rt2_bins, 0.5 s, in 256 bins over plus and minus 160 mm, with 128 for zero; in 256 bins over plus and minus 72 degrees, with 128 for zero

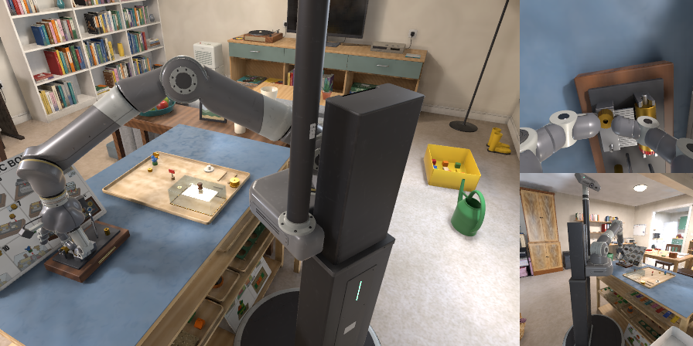R 310 638 874, 0 0 -100, 91 42 0, 11, tips 0 -19 158, 30 113 166, 0 15 159, -30 113 166. Base. Camera -539 561 1566, 72 -45 -54, -53 -85 0

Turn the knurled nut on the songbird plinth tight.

0 128 128 128 128 128 80 234 128 124 129 128 128 128 128 132 129 128 128 128 128 128 128
